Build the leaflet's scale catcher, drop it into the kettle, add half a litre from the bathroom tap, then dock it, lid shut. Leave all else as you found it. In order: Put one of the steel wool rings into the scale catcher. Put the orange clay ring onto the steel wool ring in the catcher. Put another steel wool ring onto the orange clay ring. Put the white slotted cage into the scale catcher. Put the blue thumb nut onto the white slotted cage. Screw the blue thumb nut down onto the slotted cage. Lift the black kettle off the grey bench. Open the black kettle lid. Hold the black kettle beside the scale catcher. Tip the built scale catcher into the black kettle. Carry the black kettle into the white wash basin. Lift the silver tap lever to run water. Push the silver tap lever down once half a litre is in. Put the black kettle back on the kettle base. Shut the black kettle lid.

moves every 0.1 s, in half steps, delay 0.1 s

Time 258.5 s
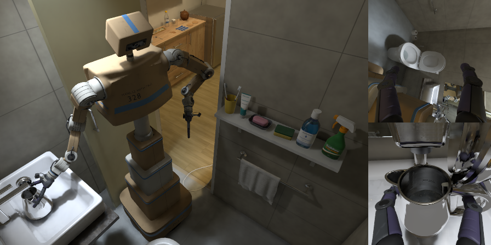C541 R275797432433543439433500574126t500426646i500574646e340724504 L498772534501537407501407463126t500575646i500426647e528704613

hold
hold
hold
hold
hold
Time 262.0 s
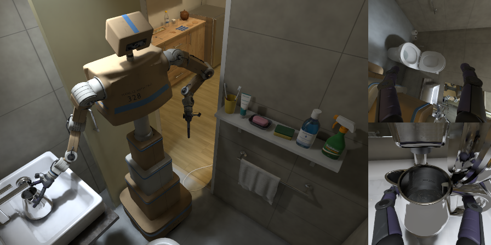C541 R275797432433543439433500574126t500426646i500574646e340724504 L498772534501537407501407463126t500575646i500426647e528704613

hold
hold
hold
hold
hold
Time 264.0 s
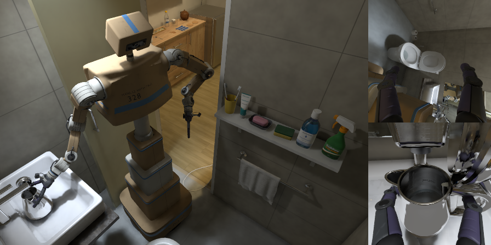C541 R275797431432542441435500576126t500428646i500571647e341725503 L498772534501537407501407463126t500575646i500426647e528704613

Rt500504500i500495500
Rt500503500i500501500
Rt500503500i500501500
Rt500503500i500502500
Rt500503500
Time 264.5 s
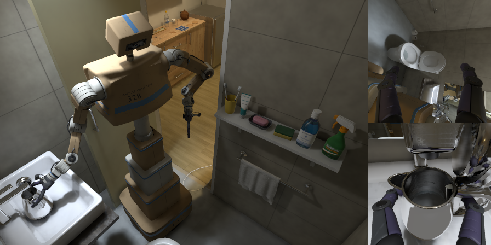C541 R276797430430542442436500577118t500435646i500570646e341725502 L498772534501537407501407463126t500575646i500426647e528704613

Rt500503500
hold
Rt500503502i500490503
R500498500t500516503i500469505
R500490500t500529501i500450501
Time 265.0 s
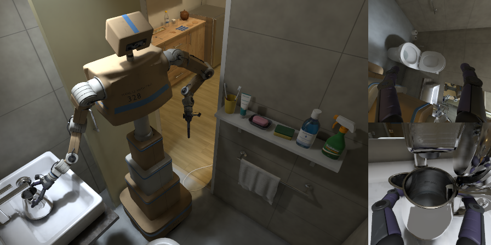C541 R276797430430542442436500577114t500438647i500568647e341725502 L498772534501537407501407463126t500575646i500426647e528704613

R502480500497500504500t500534500i500448499
R509470508493502507500t500535499
R517462517490502509500t500533500i500453499
R531466534492500509500t500533499
R543470548492500511500
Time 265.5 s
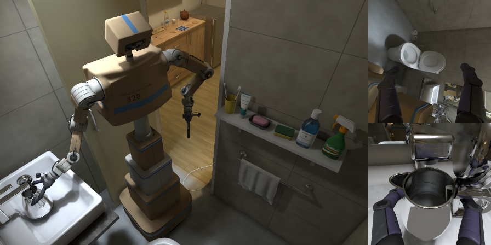C541 R278793433428537441437500577106t500439647i500561647e344725508 L498772534501537407501407463126t500575646i500426647e528704613

R550478551492500511500
R555482546492500509500
R562478531492500509500e534500528
R566470515492500509500
R566460493493498507500
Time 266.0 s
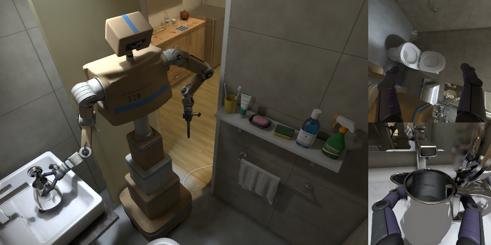C541 R291788443426527439437500577106t500439646i500561647e353725517 L498772534501537407501407463126t500575646i500426647e528704613

R567454479495498505500
R563448466495498507500
R555448461495500507500
R543442449495500505500
R530440442495498505500
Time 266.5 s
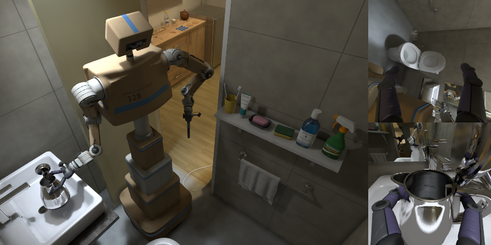C541 R307777436425521438436500577106t500438646i500560647e359726518 L498772534501537407501407463126t500575646i500426647e528704613

R519438438495498505500
R515440438495498505500
R512442441495498505500
R511448449e491512468
R508462465497500504500
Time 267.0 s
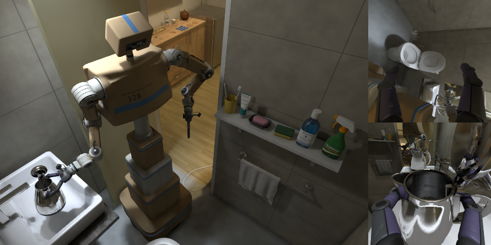C541 R311763420425515436435500576105t500438646i500560647e358729512 L498772534501537407501407463126t500575646i500426647e528704613

R505476481
R503488494t500534500i500456499
hold
hold
hold
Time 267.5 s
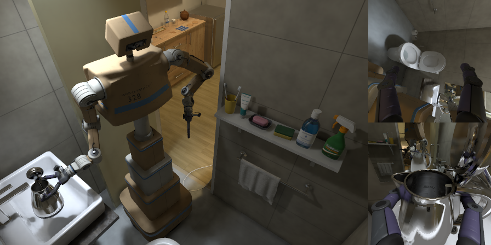C541 R312760416424514436436500576105t500438646i500560647e358729510 L498772534501537407501407463126t500575646i500426647e528704613

hold
hold
hold
hold
hold
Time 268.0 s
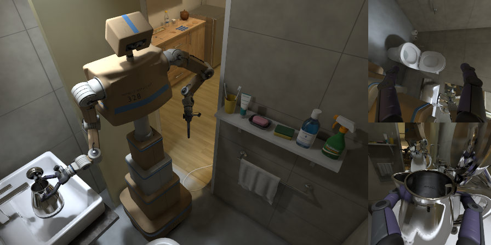C541 R312760416424514436435500576105t500438646i500560647e358729510 L498772534501537407501407463126t500575646i500426647e528704613

hold
hold
hold
hold
hold
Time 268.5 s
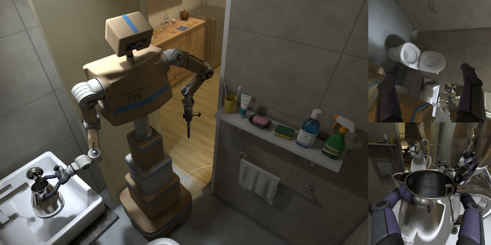C541 R312760416424514436435500576105t500438646i500560647e358729510 L498772534501537407501407463126t500575646i500426647e528704613

hold
hold
hold
hold
hold
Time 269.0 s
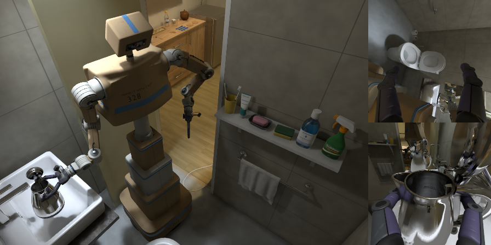C541 R312760416424514436435500576105t500438646i500560647e358729510 L498772534501537407501407463126t500575646i500426647e528704613

hold
hold
hold
hold
hold
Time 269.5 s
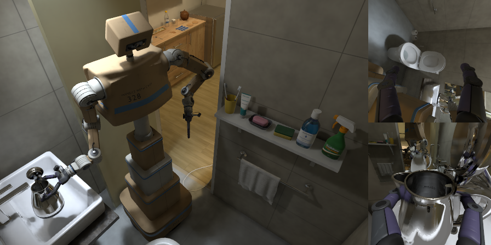C541 R312760416424514436435500576105t500438646i500560647e358729510 L498772534501537407501407463126t500575646i500426647e528704613

hold
hold
hold
hold
hold
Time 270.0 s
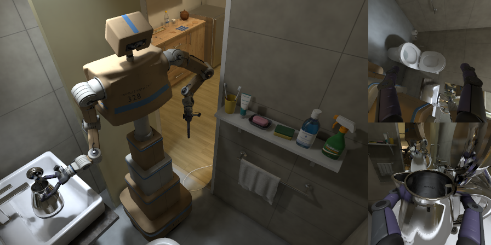C541 R312760416424514436435500576105t500438646i500560647e358729510 L498772534501537407501407463126t500575646i500426647e528704613

hold
hold
hold
hold
hold
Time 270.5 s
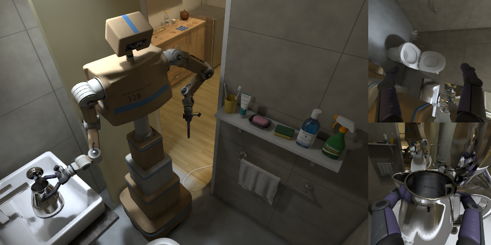C541 R312760416424514436435500576105t500438646i500560647e358729510 L498772534501537407501407463126t500575646i500426647e528704613

hold
hold
hold
hold
hold
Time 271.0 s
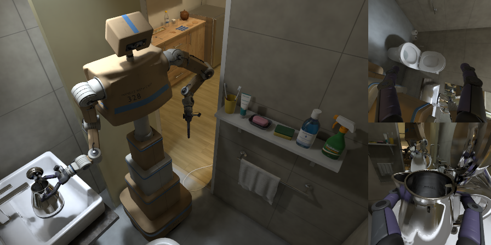C541 R312760416424514436435500576105t500438646i500560647e358729510 L498772534501537407501407463126t500575646i500426647e528704613

hold
hold
hold
hold
hold
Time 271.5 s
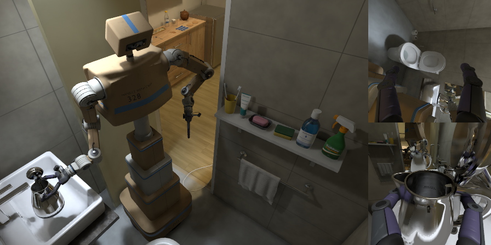C541 R312760416424514436435500576105t500438646i500560647e358729510 L498772534501537407501407463126t500575646i500426647e528704613

hold
hold
hold
hold
hold
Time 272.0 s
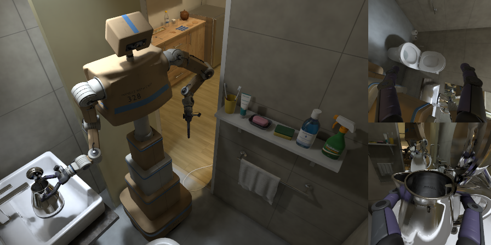C541 R312760416424514436435500576105t500438646i500560647e358729510 L498772534501537407501407463126t500575646i500426647e528704613

hold
hold
hold
hold
hold
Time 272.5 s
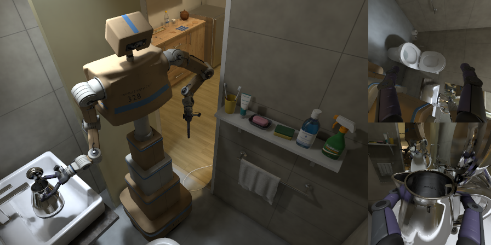C541 R312760416424514436435500576105t500438646i500560647e358729510 L498772534501537407501407463126t500575646i500426647e528704613

hold
hold
hold
hold
hold
